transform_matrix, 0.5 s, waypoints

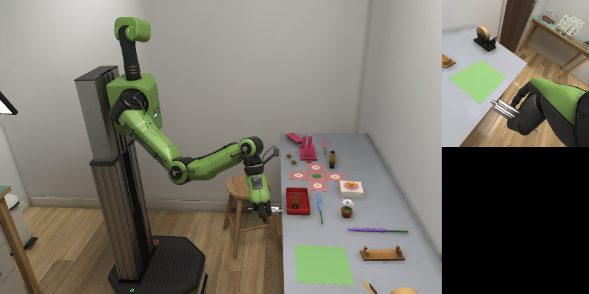R 616 -417 153, 8 27 -96, 16 -95 -26, 19, tips 16 28 124, 23 63 125, 0 60 125, -11 43 56. Base. Camera 663 -1412 872, -16 89 -43, 99 15 -6
matrix: 0.984 0.163 0.075 0.616 0.137 -0.953 0.271 -0.417 0.116 -0.256 -0.960 0.153; gripper: 0.019; thumb: 0.016 0.028 0.124; index: 0.023 0.063 0.125; middle: 0.000 0.060 0.125; ring: -0.011 0.043 0.056
base: 0.000 0.000 0.000

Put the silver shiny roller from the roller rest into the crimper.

matrix: 0.984 0.164 0.076 0.617 0.138 -0.952 0.272 -0.414 0.117 -0.257 -0.959 0.154; gripper: 0.004; thumb: 0.019 0.061 0.110; index: 0.021 0.047 0.119; middle: 0.005 0.045 0.117
base: 0.021 0.002 0.192
